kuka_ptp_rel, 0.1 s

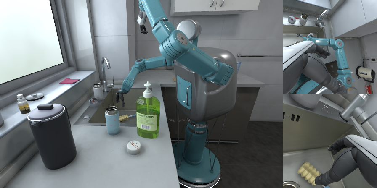R joints 91 31 -99 92 -130 99 -47, 574 -231 173, 4 2 -100, 39 -92 0, 80, tips 15 0 125, 21 94 126, 4 95 126. L joints 127 9 -47 66 128 -97 100, 371 -52 751, -75 -61 -26, -57 39 72, 96, tips 15 10 124, 21 -102 125, 4 -105 126. Torso joints 201. Base. Camera 624 828 695, -19 -90 -39, -98 22 -1

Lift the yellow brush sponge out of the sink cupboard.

R: PTP_REL {A1 -2.49, A2 0.03, A3 -1.04, A4 -0.55, A5 -1.78, A6 -1.44, A7 2.49}
R: GRIP(80.1)
L: PTP_REL {A1 -0.03, A2 0.05, A3 0.00, A4 0.10, A5 0.01, A6 0.02, A7 0.03}
